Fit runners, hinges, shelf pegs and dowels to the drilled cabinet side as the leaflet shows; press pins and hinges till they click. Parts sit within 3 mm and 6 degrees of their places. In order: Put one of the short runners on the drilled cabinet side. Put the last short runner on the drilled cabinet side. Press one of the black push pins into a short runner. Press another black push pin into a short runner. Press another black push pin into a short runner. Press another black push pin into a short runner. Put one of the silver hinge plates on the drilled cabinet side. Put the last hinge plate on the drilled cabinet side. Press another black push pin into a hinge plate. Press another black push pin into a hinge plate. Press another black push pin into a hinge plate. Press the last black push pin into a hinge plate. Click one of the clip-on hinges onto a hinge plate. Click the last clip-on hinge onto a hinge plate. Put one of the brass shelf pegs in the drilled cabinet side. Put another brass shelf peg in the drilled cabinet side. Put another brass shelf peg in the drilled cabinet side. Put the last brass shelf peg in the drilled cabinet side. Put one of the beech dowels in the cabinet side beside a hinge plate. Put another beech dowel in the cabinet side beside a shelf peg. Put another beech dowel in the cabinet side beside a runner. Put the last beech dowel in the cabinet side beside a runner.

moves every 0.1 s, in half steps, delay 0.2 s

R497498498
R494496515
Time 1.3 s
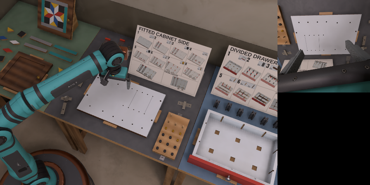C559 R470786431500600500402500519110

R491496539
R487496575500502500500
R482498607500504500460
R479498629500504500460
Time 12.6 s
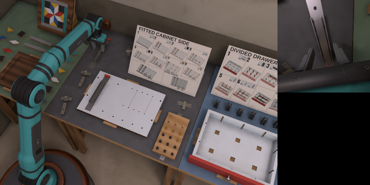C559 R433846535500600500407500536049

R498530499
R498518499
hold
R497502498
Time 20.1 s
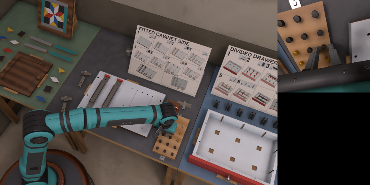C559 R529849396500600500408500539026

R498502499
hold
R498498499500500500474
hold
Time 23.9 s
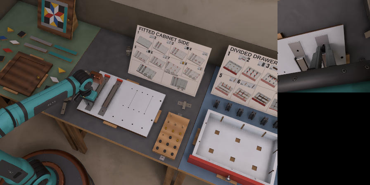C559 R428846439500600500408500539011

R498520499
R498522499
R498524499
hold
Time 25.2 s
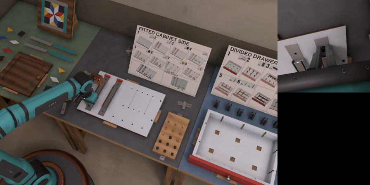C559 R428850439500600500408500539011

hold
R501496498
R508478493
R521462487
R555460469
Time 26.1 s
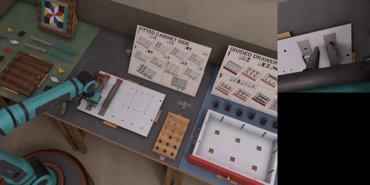C559 R435844435500600501408499539026

R625498431498500499500
R625500431
R624498433
R624500433
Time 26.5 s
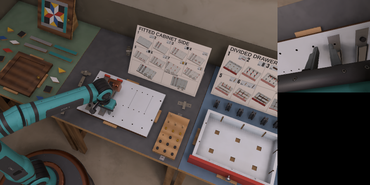C559 R456843424499600501408499539026

R624498433
R624498433
R624498433
R624500433
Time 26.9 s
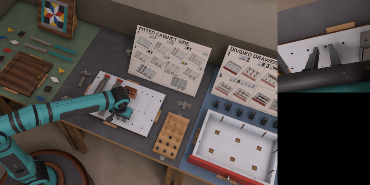C559 R477843413499600501408499539026

R627500432
R627500432
R624498433
R615500437
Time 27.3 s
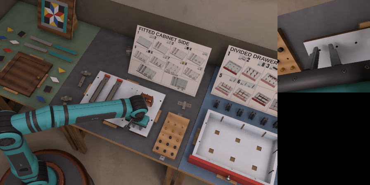C559 R497843402499600501408499539026

R602502443
R578508457
R554510471
R528508484
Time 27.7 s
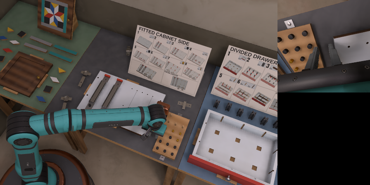C559 R517843391499600501408499539026

hold
hold
hold
R498508499
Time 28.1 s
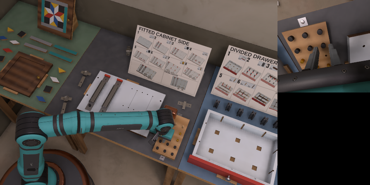C559 R524845387500600500408500539026

R498518499
R498524499
R498522499
R497516498
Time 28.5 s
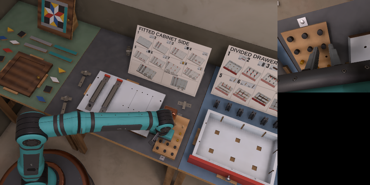C559 R525847387500600500408500539026

hold
hold
R499498497
R499498497500500500474
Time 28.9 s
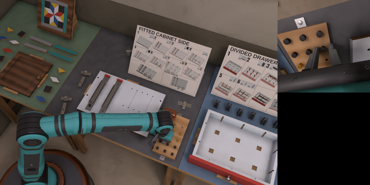C559 R524850387500600500408500539026

hold
hold
R498496499
R497492501
R497472501
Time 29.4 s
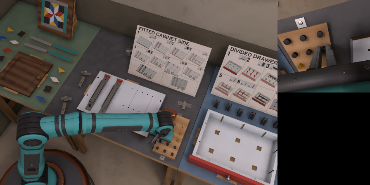C559 R525850387500600500408500539012

R489452503
R461444519
R425450538
R395468555
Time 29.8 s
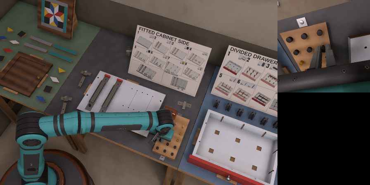C559 R524846388500600500408500539011

R382482561
R380492565
R380496565
R378498564
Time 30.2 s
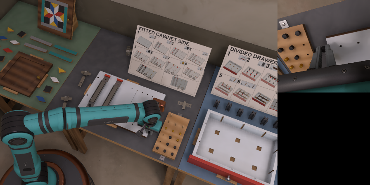C559 R508841397500600500408500539011

R378498564
R378498564
R378496564
R378496564
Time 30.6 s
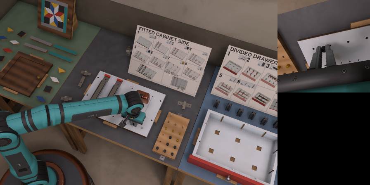C559 R488841408500600500408500539011

R377496565
R377498565
R380498565
R390504559
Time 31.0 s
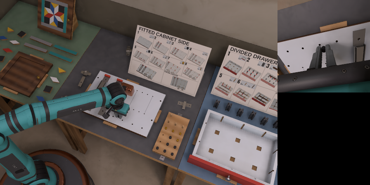C559 R468841419500600500408500539011

R404512551
R431520536
R459526520
R482520508
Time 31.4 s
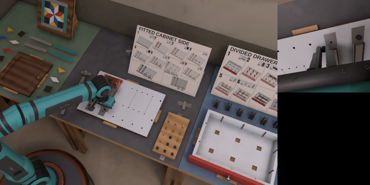C559 R450842429500600500408500539011

hold
hold
hold
R498502499
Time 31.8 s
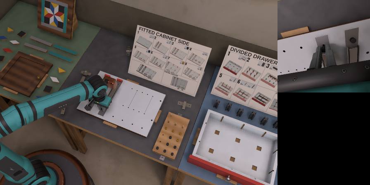C559 R447846431500600500408500539011

R499506497
R499510497
R499514497
R498518499
R497520498
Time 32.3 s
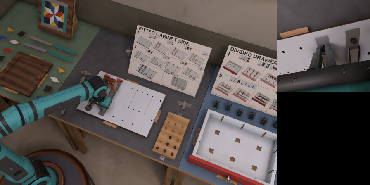C559 R447847431500600500408500539011

R498522499
R498522499
R498520499
hold
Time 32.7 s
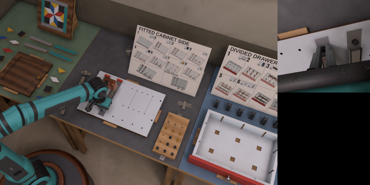C559 R447849431500600500408500539011

R499502497
R499494497
R499492497
hold
hold
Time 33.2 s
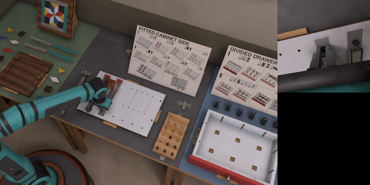C559 R447850431500600500408500539011

R498492499501500498511
hold
hold
hold
R499494497
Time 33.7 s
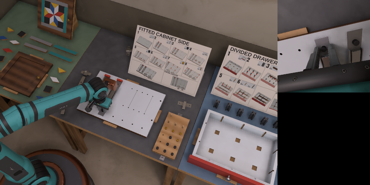C559 R447849431500600501408500539022

R508478491
R523460481
R553460459
R586472439500500500504
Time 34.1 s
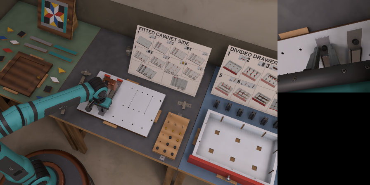C559 R447848430500600501408500539022

R609486422
R619494414
R620498412
R620498412
